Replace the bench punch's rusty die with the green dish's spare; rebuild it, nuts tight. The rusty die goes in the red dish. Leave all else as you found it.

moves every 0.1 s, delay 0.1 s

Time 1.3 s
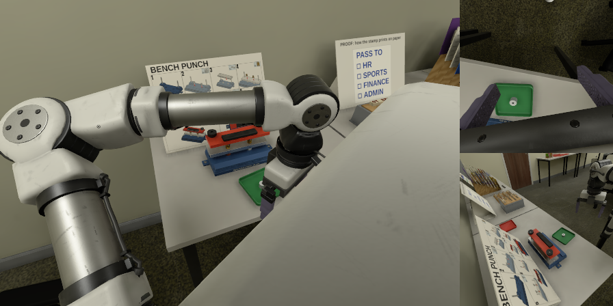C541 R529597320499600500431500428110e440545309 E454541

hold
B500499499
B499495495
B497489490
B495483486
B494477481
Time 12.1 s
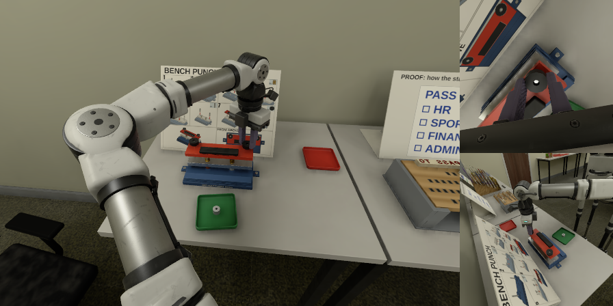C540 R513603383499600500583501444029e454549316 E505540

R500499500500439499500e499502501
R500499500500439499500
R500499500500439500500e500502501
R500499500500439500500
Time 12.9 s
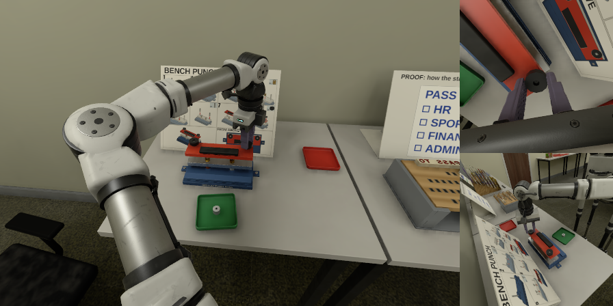C540 R514603383500600500537500593029e454549316 E505540

R500499500500443500515
R500499500500463500510
R500499500500490500500
R500499500500523500500
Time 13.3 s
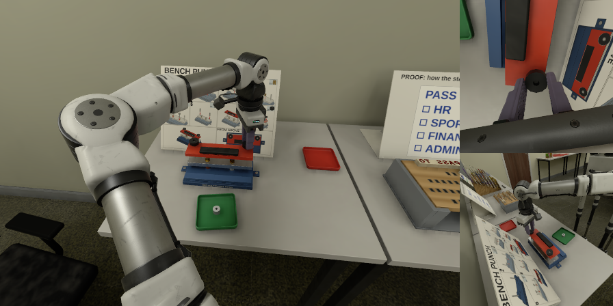C540 R514603383500600500473500596029e455545315 E505540

R500499500500547500500
R500499500500559500500
R500499500500561500500
R500500500500561500500
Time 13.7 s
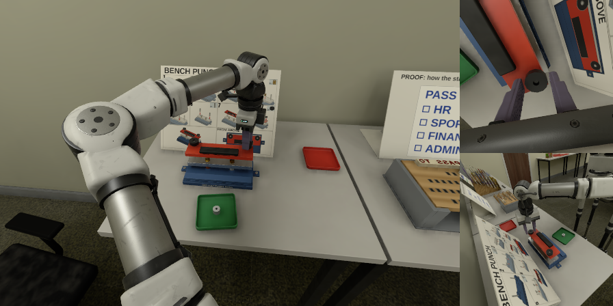C540 R514603383500600500539500592039e454548316 E505540

R500501500500561500500
R500501500500561500500e497516504
R500501500501561500500
R500501500501561500500
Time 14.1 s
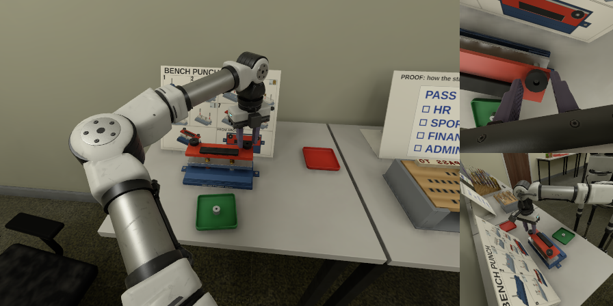C540 R514603383500600500596500528039e453554318 E505540

R499500500500561500500
R500500500500561500500
R500500500500561500500
R500500500501561500500
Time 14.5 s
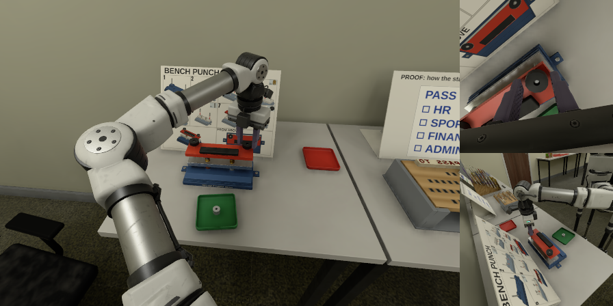C540 R514603383500600500582500442039e453559319 E505540

R500500500501561500500
R500500500500561500500
R500500500500561501500e502499501
R500501500501561500500e500495499
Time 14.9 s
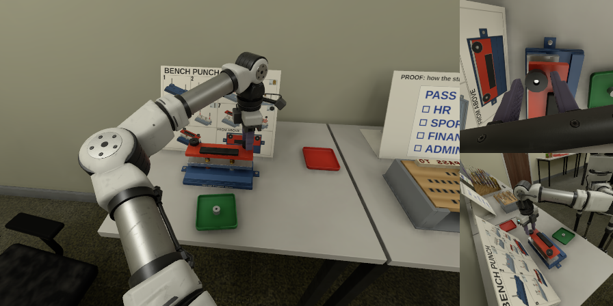C540 R514603383500600500506500400039e453562319 E505540

R500500500501561500500
R500499500500561500500
R500500500500561500500
R500501500500561500500e500496499
